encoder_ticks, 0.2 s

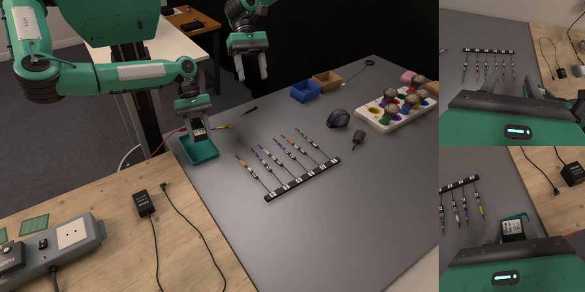R joints 73 -5 -103 92 -149 88 105, 545 167 82, 67 1 -74, 1 -100 -1, 43. L joints 55 82 -61 137 -138 58 66, 530 345 248, 75 -9 -66, -3 -99 10, 59. Torso joints 769. Camera 1120 52 630, -66 21 -72, 32 95 -2
2883,1994,877,3097,355,3055,3238,43,2669,2985,1354,3603,481,2709,2804,59,769

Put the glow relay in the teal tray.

2858,1980,852,3061,337,3027,3250,34,2667,2985,1353,3603,476,2708,2807,59,771
